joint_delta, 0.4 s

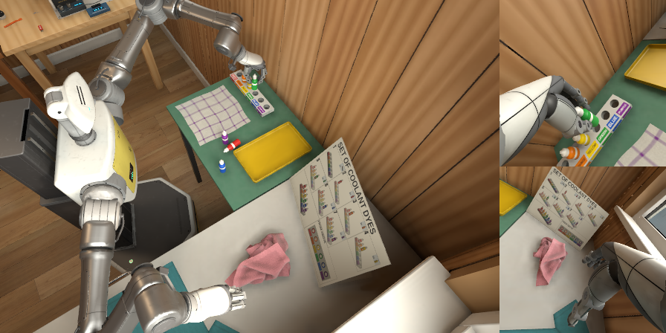R joints -21 82 67 124 96 -98 24, 377 -560 233, 0 0 -100, 100 0 0, 104, tips 9 -10 133, 25 112 135, 7 113 135, -11 113 131. L joints 100 75 -90 94 -95 60 -135, 672 269 134, -1 0 -100, -100 0 1, 18, tips 15 -32 135, 26 -66 136, 7 -66 135, -11 -46 60. Torso joints 504. Base. Camera 444 -666 1154, 10 46 -88, 98 -22 0

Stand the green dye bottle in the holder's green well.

R500500501500500499500500 L452503492493471451496485t501487496i498507498m499504498r500500500
